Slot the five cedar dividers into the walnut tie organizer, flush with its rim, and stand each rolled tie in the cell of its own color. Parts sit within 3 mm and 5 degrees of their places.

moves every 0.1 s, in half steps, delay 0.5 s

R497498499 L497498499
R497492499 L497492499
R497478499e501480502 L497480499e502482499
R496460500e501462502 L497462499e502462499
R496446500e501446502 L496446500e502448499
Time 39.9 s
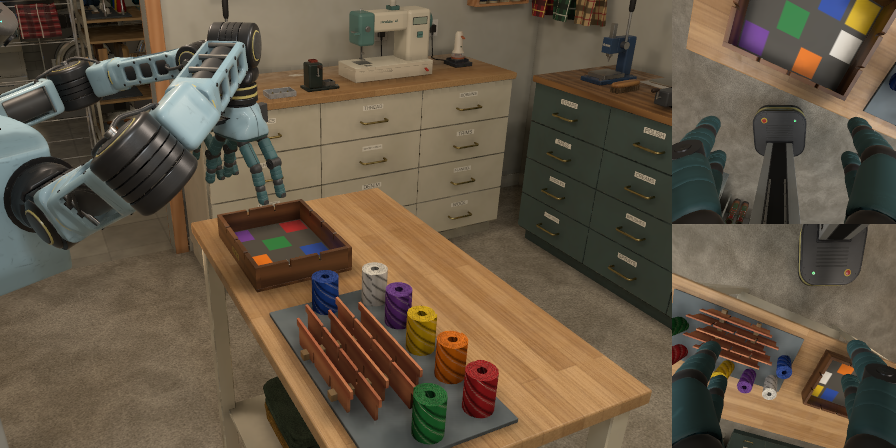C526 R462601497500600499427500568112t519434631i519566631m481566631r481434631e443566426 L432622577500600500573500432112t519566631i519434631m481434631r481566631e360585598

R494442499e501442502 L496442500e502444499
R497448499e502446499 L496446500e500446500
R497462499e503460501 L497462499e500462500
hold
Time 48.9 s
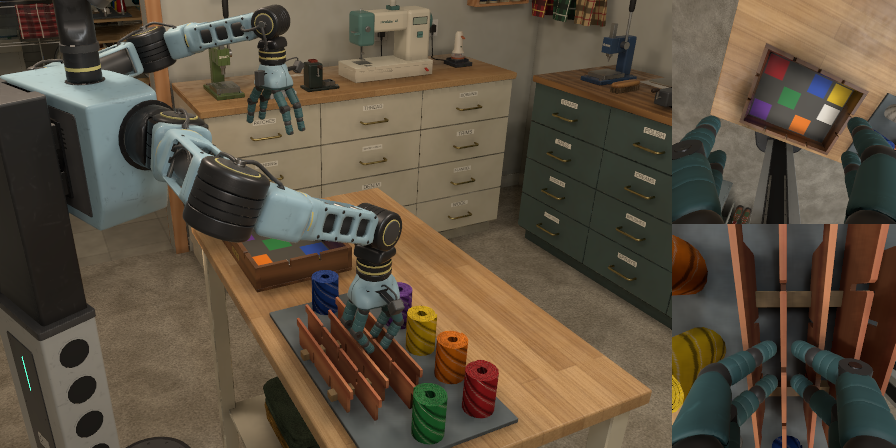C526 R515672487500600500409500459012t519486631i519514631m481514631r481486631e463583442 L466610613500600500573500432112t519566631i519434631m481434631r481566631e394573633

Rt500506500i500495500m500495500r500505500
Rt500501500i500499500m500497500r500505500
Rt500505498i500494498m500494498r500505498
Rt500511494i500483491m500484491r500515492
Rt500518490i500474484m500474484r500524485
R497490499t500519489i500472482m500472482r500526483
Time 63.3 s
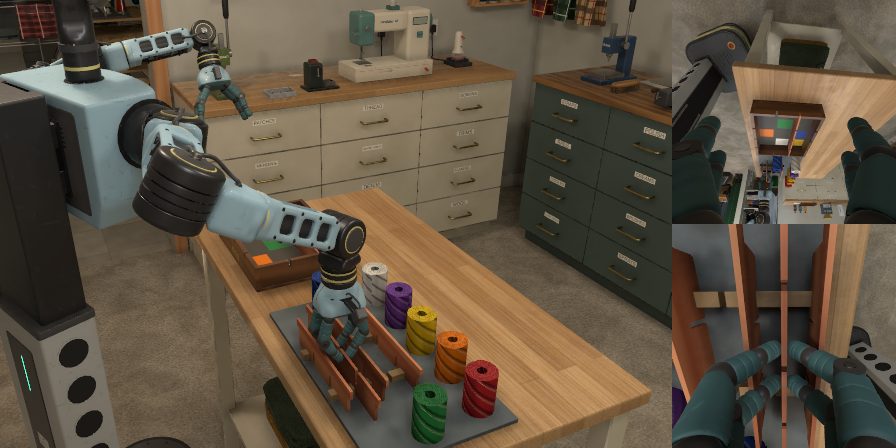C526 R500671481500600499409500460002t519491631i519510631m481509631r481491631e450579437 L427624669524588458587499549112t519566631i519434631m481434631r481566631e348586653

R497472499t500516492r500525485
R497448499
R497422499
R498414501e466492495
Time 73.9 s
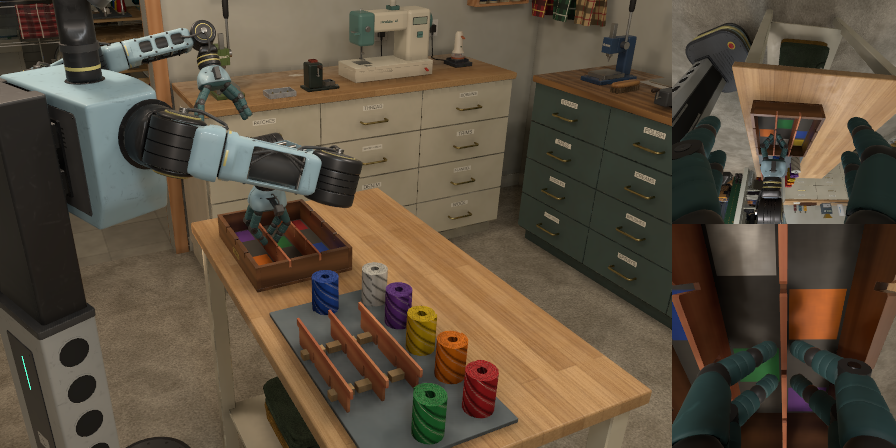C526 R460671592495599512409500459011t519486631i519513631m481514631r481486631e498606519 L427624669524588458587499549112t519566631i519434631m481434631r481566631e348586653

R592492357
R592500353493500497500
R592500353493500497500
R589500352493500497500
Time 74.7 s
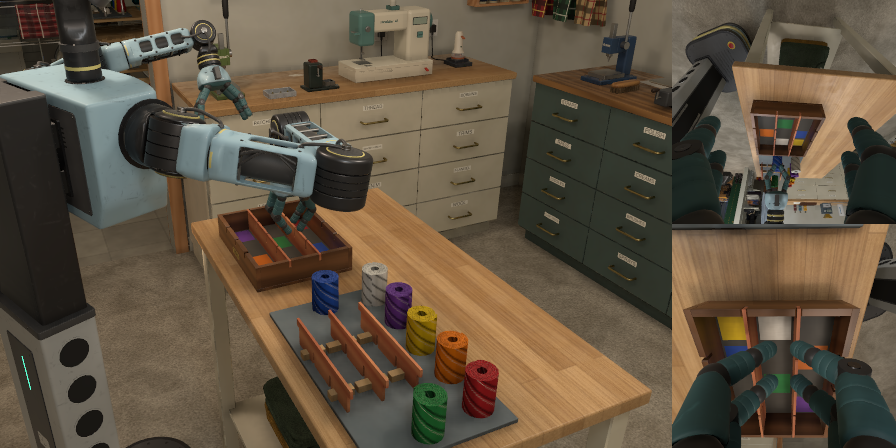C526 R480654563497599509409501460011t519486631i519513631m481514631r481486631e498594480 L427624669524588458587499549112t519566631i519434631m481434631r481566631e348586653

R588500350493500497500e417470425
R586500351492500495500
R585502350
R580506353493502497500
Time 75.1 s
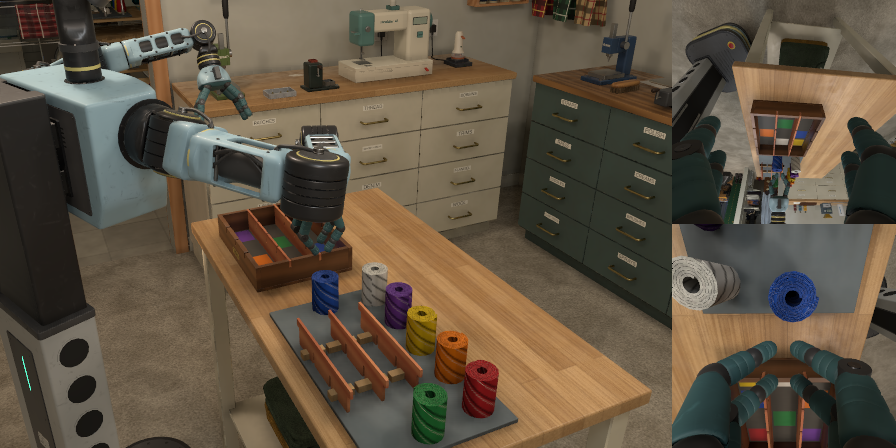C526 R494654539497600506409500459011t519486631i519513631m481514631r481486631e486586458 L427624669524588458587499549112t519566631i519434631m481434631r481566631e348586653

R575512361493502497500e459488476
R558524393
R539534426
R519530462
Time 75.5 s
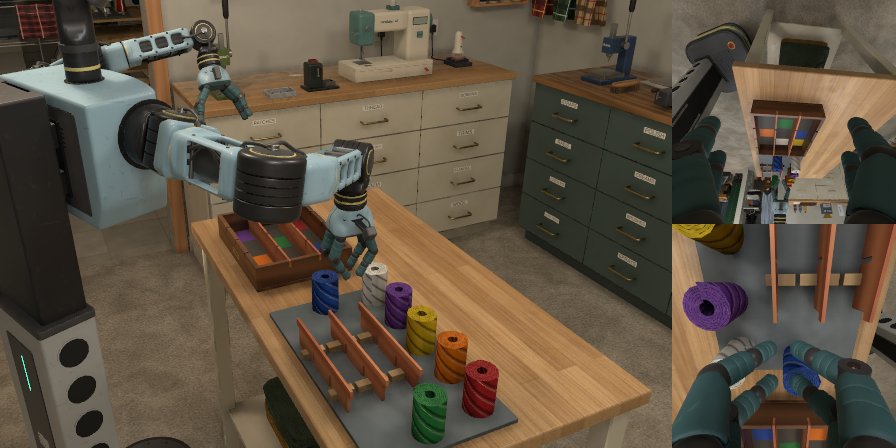C526 R509654515499600503409500459011t519486631i519513631m481514631r481486631e472581447 L427624669524588458587499549112t519566631i519434631m481434631r481566631e348586653

R507518484
hold
hold
hold
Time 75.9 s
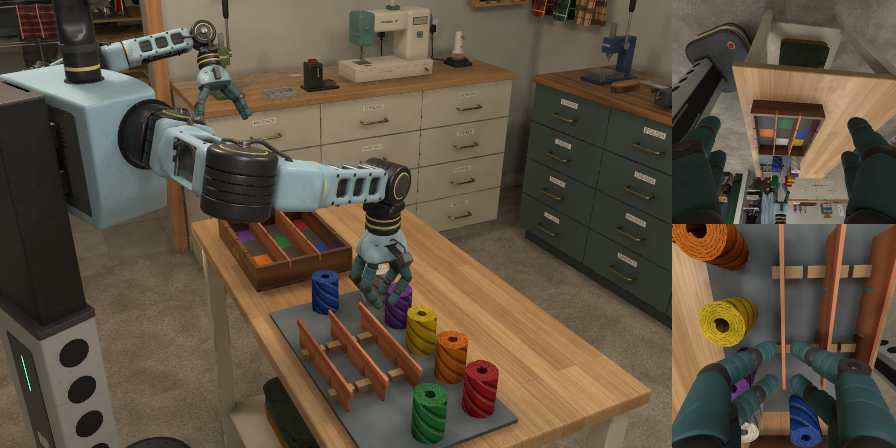C526 R521657493500600501408500460011t519486631i519513631m481514631r481486631e467579444 L427624669524588458587499549112t519566631i519434631m481434631r481566631e348586653

hold
hold
hold
R496498500
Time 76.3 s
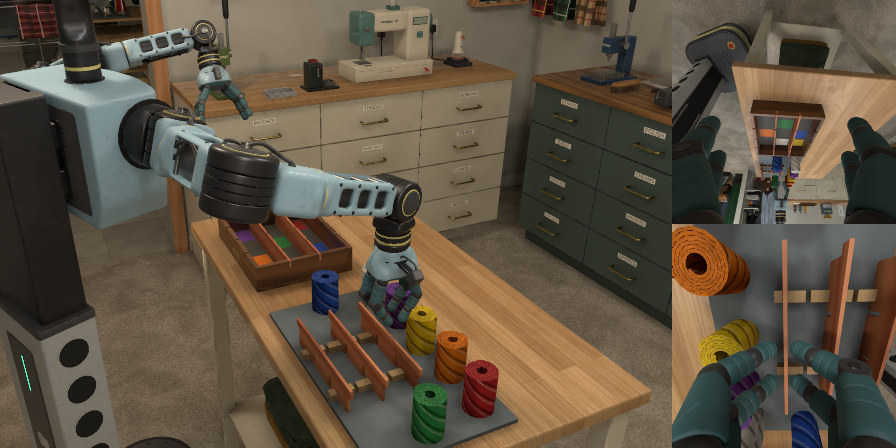C526 R523660490500600500408500460011t519486631i519513631m481514631r481486631e467579444 L427624669524588458587499549112t519566631i519434631m481434631r481566631e348586653

hold
R496498500
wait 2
R497518499500498500500
R497536499
R497550499
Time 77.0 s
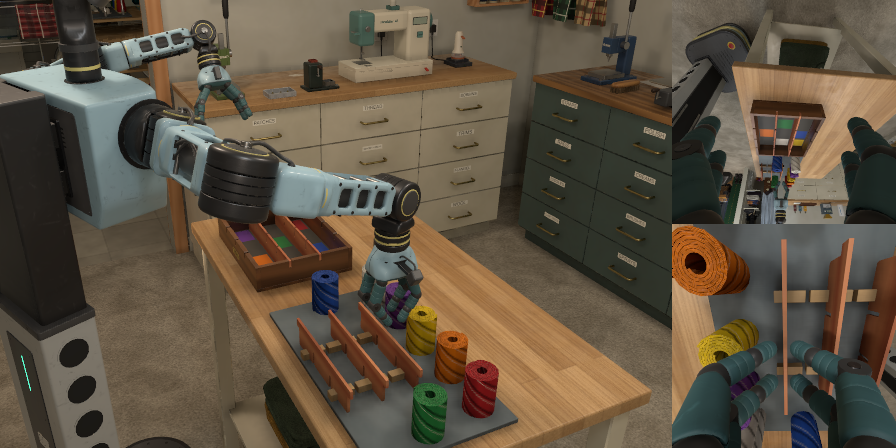C526 R522660490500600500408500460011t519486631i519513631m481514631r481486631e467579444 L427624669524588458587499549112t519566631i519434631m481434631r481566631e348586653

R496550498
R497542499
R497534499
R497520499
hold
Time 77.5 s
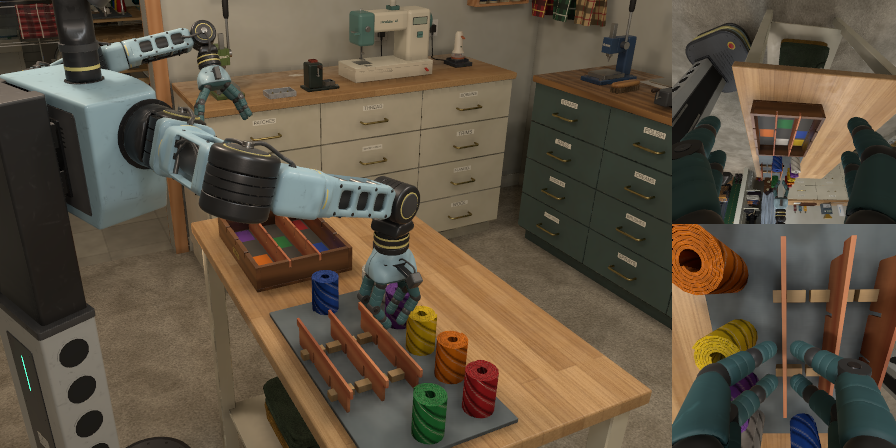C526 R522663490500600500409500459011t519486631i519513631m481514631r481486631e469579445 L427624669524588458587499549112t519566631i519434631m481434631r481566631e348586653

hold
hold
Rt500504500i500495500m500495500r500506500
hold
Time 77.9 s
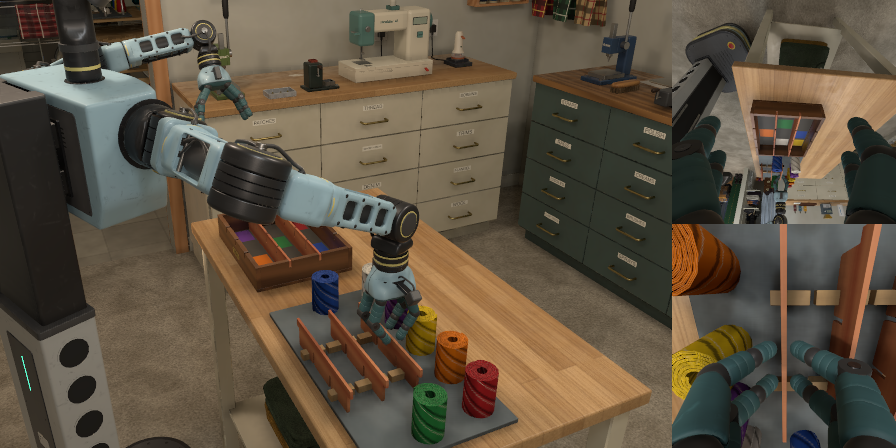C526 R522671490500600500409500459011t519486631i519513631m481514631r481486631e471580446 L427624669524588458587499549112t519566631i519434631m481434631r481566631e348586653

Rt500504500m500495500r500506500
Rt500504500i500495500m500495500r500506499
Rt500504500i500499500m500499500r500501499
Rt500502499i500495498m500495498r500506497
Rt500509496i500484492m500484492r500517492
